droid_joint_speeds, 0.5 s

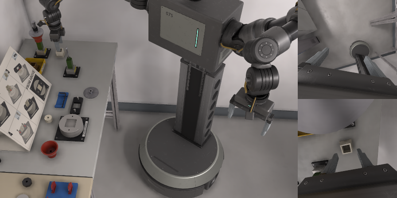R joints 94 97 -122 85 -61 2 131, 239 -718 71, 0 0 -100, -80 -59 0, 58. L joints -12 141 17 110 -65 45 134, 415 445 464, 0 0 -100, 0 -100 0, 110. Torso joints 820. Camera 1184 621 1413, -52 -39 -76, -60 80 0

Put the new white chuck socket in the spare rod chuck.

[-0.17, -0.16, -0.24, -0.12, 0.40, 0.13, 0.10, 0.47, 0.01, 0.00, 0.00, 0.01, 0.00, 0.00, 0.00, 0.00, 0.000]
